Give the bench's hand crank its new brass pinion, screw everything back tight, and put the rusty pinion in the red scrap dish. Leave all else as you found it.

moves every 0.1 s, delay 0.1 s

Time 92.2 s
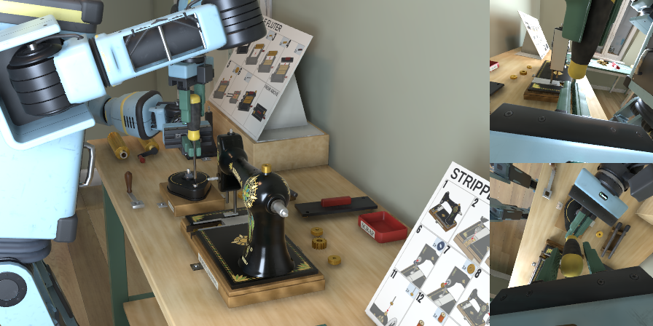C521 R471620637500600500566500575043e495552566 L471639635525507403403500475006e385633715

R500500500500553500500e497488500
R500500500500553500500
R500500500499553499500
R500499500500552499500
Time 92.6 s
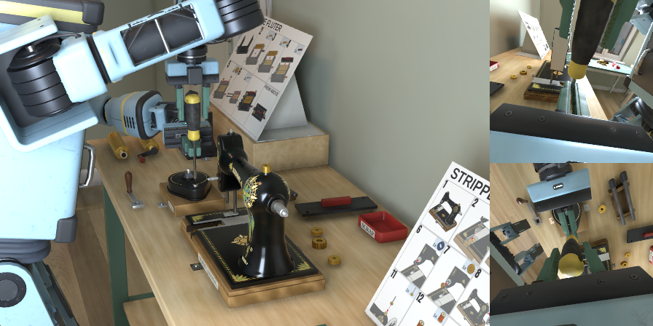C521 R471620637500600500600500504043e493548566 L471639635525507403403500475006e385633715

R500500500500552500500
R500500499500553500500e494487501
R500500500499553500500
R500500500500553500500
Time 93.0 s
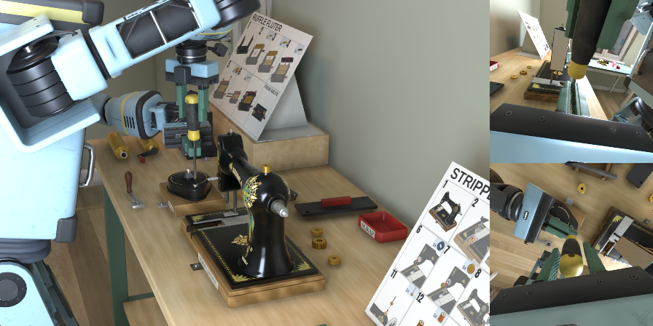C521 R471620637500600500572500430043e491542567 L471639634525507403403500475006e385633715

R500501500500553500500
R500499500499552499500e490483505
R500499500499552500500
R500500500500553500500
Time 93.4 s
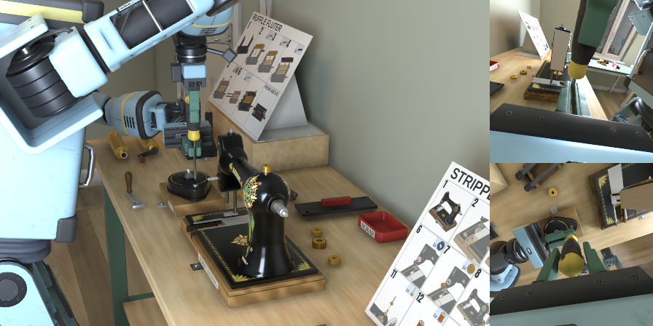C521 R471620637500600500500500400043e487536568 L471639635525507403403500475006e385633715

R500500500500550499500
R500500500500530499500
R500500500500510500500
hold
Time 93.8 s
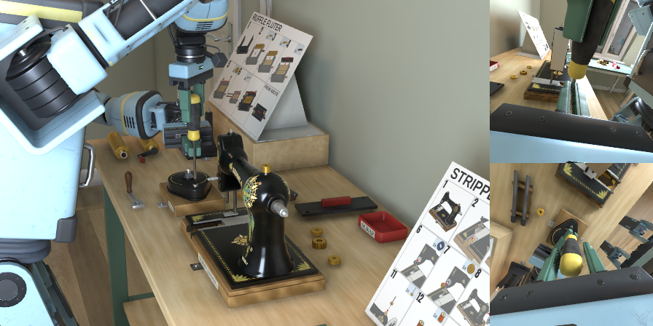C521 R471620637500600500454500411043e484532569 L471639635525507403403500475006e385633715

R500500500500500500460
R500500500500500500460
R500500500500500500461
hold
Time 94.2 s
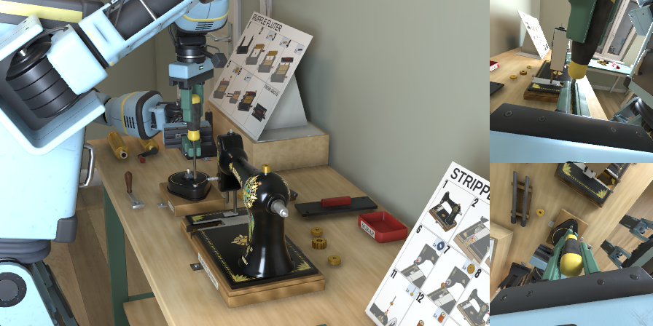C521 R471620637500600500453500412031e484532569 L471639634525507403403500475006e385633715

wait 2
R500500500500477500500
R500501500500454500500
R500501500500447501500
R500501500500447501500
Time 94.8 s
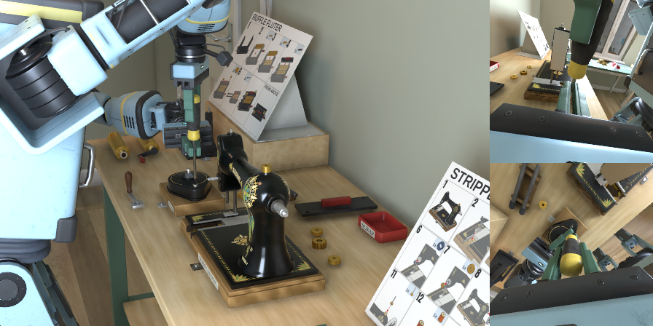C521 R471620637500600500496500400031e488537568 L471639635525507404403500475006e385633715

R500501500501447501500e508513496
R500501500501447501500
R499501500501447501500
R499501500501447501500
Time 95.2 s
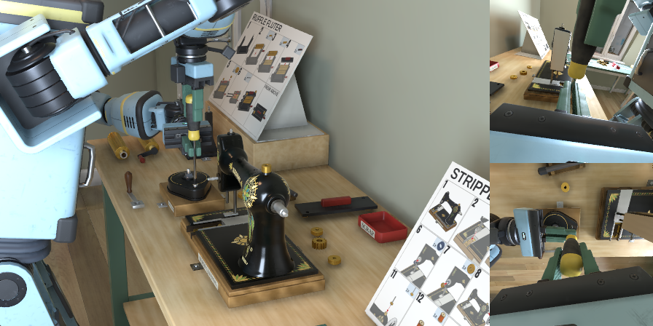C521 R471620637500600500569500428031e491543567 L471639634525507403403500475006e385633715

R499501500501447501500
R500501501501447501500
R499501501500447501500e504511499
R499501501500447501500
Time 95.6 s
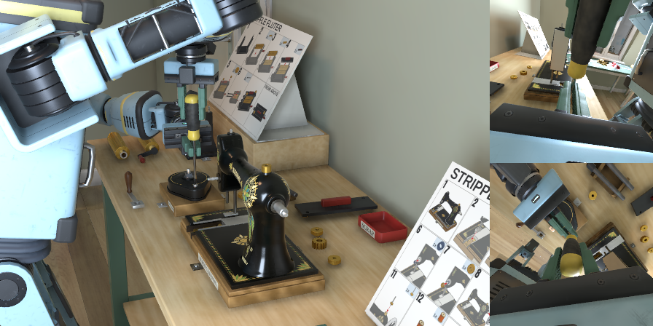C521 R471620637501600499600499500031e493548566 L471639634525507404403500474006e385633715

R499501500501446501500
R499501500501447502500
R499501500500447502500
R499501501500447502500e503508499
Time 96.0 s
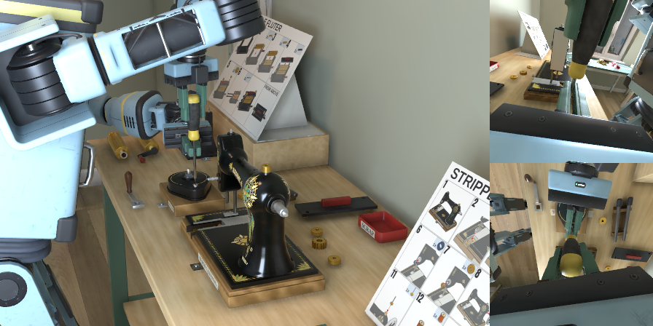C521 R471620637501600500568500573031e495553566 L471639634525507404403500475006e385633715

R499501500500447502500
R499501500500447501500
R499501500500447501500
R499501500500447502500
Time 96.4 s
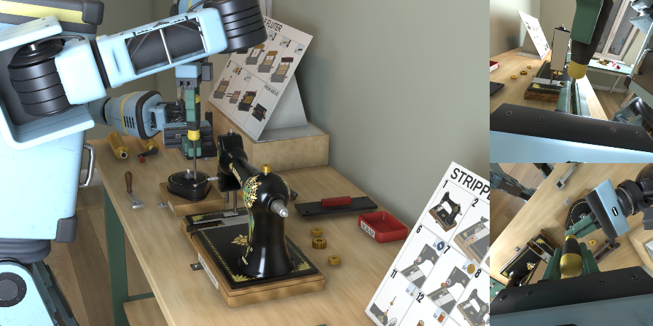C521 R471620637501600500494500600031e496556566 L471639634525507404403500475006e385633715

R499501500500447502500
R499501500500446501500e501505499
R499501500500447501500
R499501500500447501500
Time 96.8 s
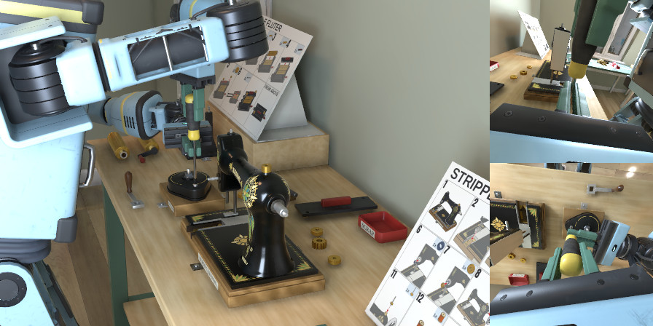C521 R471620637501600500423501564031e497559565 L471639634525507403403500475006e385633715

R499501500500447501500
R499501500500451501512
R499501500500469501500
hold
